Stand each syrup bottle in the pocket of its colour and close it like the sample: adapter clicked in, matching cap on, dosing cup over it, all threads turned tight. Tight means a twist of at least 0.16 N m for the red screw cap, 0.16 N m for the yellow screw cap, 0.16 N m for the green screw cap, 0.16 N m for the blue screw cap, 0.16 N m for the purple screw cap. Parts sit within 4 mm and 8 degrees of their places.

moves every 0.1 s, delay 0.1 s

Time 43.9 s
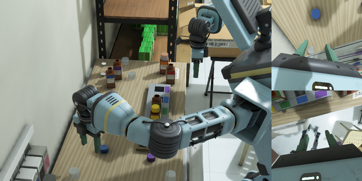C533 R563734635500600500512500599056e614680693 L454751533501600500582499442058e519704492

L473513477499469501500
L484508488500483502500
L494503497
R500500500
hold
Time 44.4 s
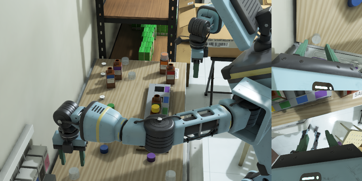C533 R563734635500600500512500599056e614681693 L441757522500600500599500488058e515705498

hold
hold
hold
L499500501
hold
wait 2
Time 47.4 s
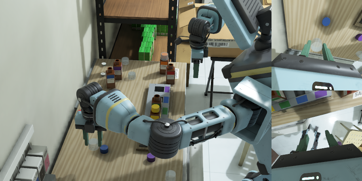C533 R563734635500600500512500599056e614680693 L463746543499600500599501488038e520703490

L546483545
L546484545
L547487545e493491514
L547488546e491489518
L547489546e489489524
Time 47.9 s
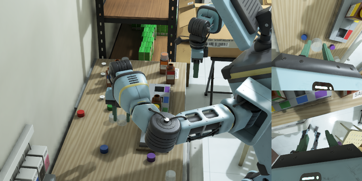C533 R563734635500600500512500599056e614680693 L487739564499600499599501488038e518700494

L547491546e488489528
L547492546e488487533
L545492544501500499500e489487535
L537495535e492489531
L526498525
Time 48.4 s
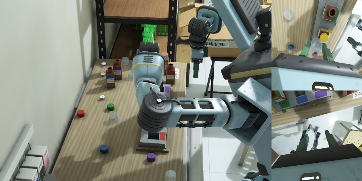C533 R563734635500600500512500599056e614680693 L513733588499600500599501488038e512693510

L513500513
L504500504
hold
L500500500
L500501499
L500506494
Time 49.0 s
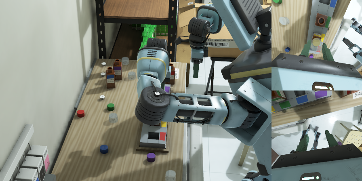C533 R563734635500600500512500599056e614680693 L518733592500600500599500488038e511691516

L500511489
L500513490
L500512495
L500511499
L500511500
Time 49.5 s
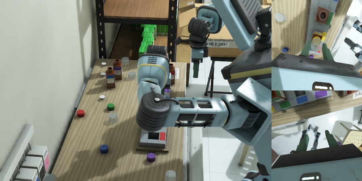C533 R563734635500600500512500599056e614680693 L518740589500600500599500488038e511695512

L500510500
L500509500
L500508500
L500508500
L500507500
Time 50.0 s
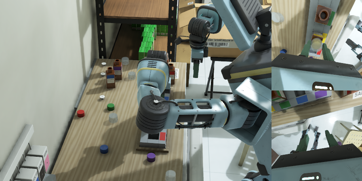C533 R563734635500600500512500599056e614680693 L518745589500600500599500488038e511697512

L500505500
hold
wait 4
L500500499
hold
hold
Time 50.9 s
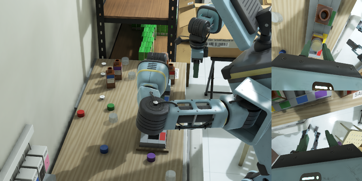C533 R563734635500600500512500599056e614680693 L518746589500600500599500488038e511698512

hold
L500500500500500500514
hold
hold
hold
L500494500
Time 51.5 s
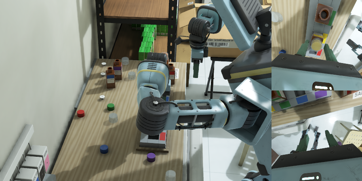C533 R563734635500600500512500599056e614680693 L518746588500600500599500488052e511698512

L500483500
L491479499500499500500
L475482496500497500500e502493498
L458488492500495500505e503494495
L444493490500494500500
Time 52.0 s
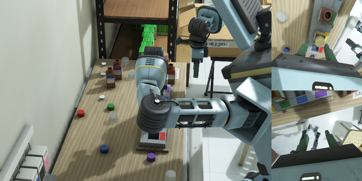C533 R563734635500600500512500599056e614680693 L510738587500600500600500491052e512694510

L438497489500494500507
L436499489500494501500
L435503489499493501500
L436505489499493501500
L444507490500494501500e495499519
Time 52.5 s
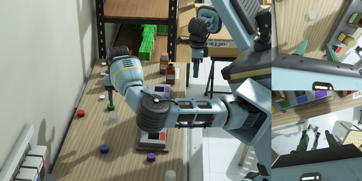C533 R563734635500600500512500599056e614681693 L479737583501600500600499502061e511696513

L457507492500496501500
L474506495500498501503
L490504498
hold
L500500501
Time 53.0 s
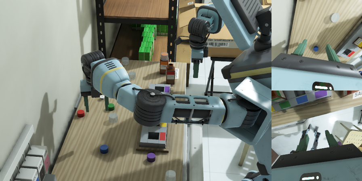C533 R563734635500600500512500599056e614680693 L460740579501600500600499509064e509696521

hold
hold
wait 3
B501498500
B504494500
B506490500
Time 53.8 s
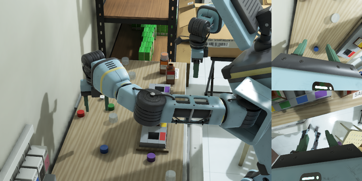C533 R563734635500600500512500599056e614680693 L460740580500600500600500509064e509696521

B508487500
B511483500
B514479500
B515476500
B517474500
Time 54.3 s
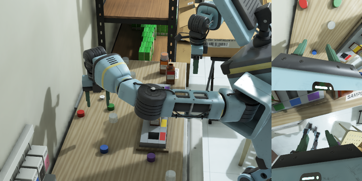C533 R564734646500600500512500599056e615680706 L461740591500600500600500509064e510696534

B519471501
B520468501
B521466500
B522465500
B523464500
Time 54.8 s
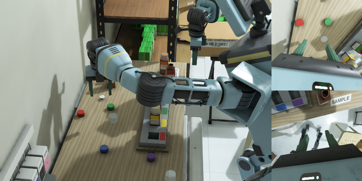C533 R565734667500600500512500599056e617680727 L462740611500600500600500509064e512696555

B524463500
B524462500
B524462501
B524463501
B523464500
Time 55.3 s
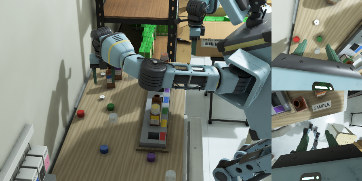C533 R567734689500600500512500599056e618680747 L464740633500600500600500509064e514696575

B522466500
B521467500
B520469500
B518471500
B516474500
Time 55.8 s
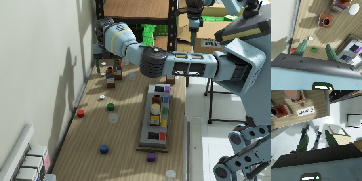C533 R569734713500600500512500599056e620680773 L466740658500600500600500509064e516696601

B515477500
B513480500
B510484500
B508487500
B506491500
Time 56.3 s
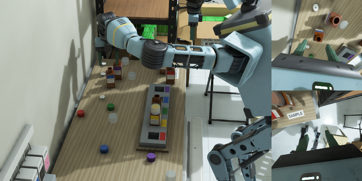C533 R570734726500600500512500599056e621680783 L467740670500600500600500509064e516696612

B503495501
hold
hold
hold
hold
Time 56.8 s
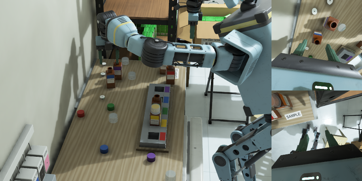C533 R570734729500600500512500599056e621680786 L467740673500600500600500509064e517696614

hold
L501511499500498500500
L502522497500496500500
L502526497
L501524499500499500494
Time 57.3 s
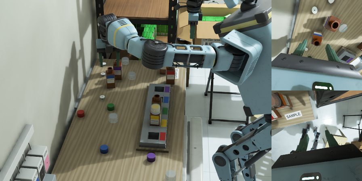C533 R570734729500600500512500599056e621680786 L468744672500600500599500512064e517699613

L500524500
L500524500500500500494
L501516500
L500508500
hold
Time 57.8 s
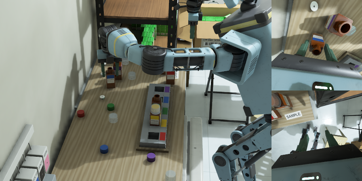C533 R570734729500600500512500599056e621680786 L468757672500600500599500513053e516704612

hold
L500500500500500500483
hold
hold
hold
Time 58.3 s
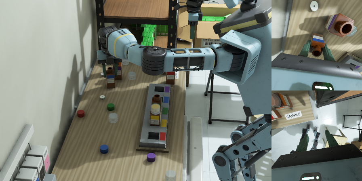C533 R570734729500600500512500599056e621680786 L468757672500600500599500513040e516704612

L500500500500500500494
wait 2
L505488497500494500500
L513477491500487500500e505488484
L529475480500478500500e511488466
L544478469500470500500e518496452
L552483463501466500500e523501447
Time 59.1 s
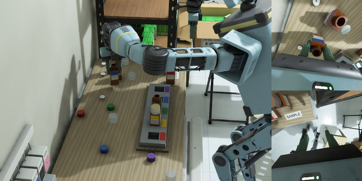C533 R570734729500600500512500599056e621680786 L474750667500600500595500532040e519701604

L554488462501464499500e527504448
L555491462500464499500e529508452
L555493461500465499500e533510455
L555496461500465499500
L553499463500466499500
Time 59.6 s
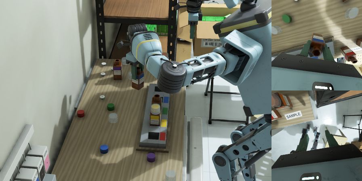C533 R570734729500600500512500599056e621680786 L503743646499600501554500584040e533704575

L543503470500472499500
L531504479500480499500
L516503489500489499500
hold
hold
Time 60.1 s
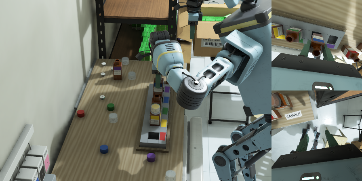C533 R570734729500600500512500599056e621680786 L523744631499600501512499599040e549709560

hold
L499505499
L499509498499500500500
L499509499
L499507500
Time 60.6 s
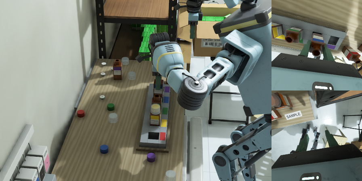C533 R570734729500600500512500599056e621680786 L522747630500600500512500599040e549710560

L500508500
L500510500
L500512500
L500513500
L500511500e503504499
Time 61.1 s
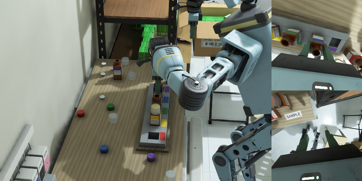C533 R570734729500600500512500599056e621680786 L522752630500600500512500599040e550710560

L500507500e502504499
L500503500e502502500
hold
hold
hold
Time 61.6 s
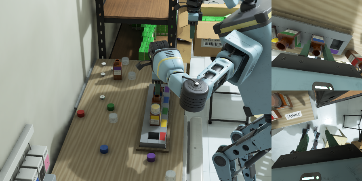C533 R570734729500600500512500599056e621680786 L522755630500600500512500599040e551711559

L500500500500500500516
hold
hold
hold
L500498500
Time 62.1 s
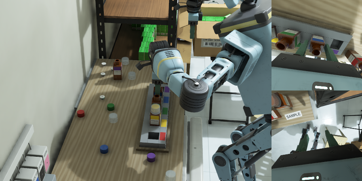C533 R570734729500600500512500599056e621680786 L522755630500600500512500599056e551711559

L500486500
L500474501500501500500
L501468504500505500500
L503467510500512500503
L509475529500527499500
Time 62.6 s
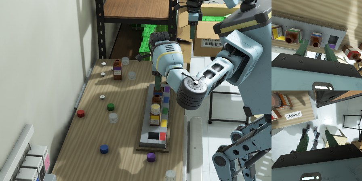C533 R570734729500600500512500599056e621680786 L523744632500600500518500598056e549710561

L515484547500542499506
L519492558500550500500e459478544
L520497561500552500503e460476551
L521500561500552500500e463478558
L520503559500550500500e468484559
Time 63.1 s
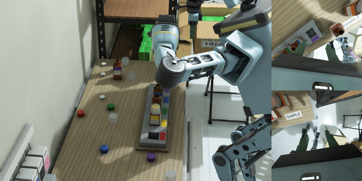C533 R570734729500600500512500599056e621680786 L532737659500600499586501551064e530699581

L516506548501541499500e478490549
L511508533501529499500e487496534
L506505517501515500500
hold
hold
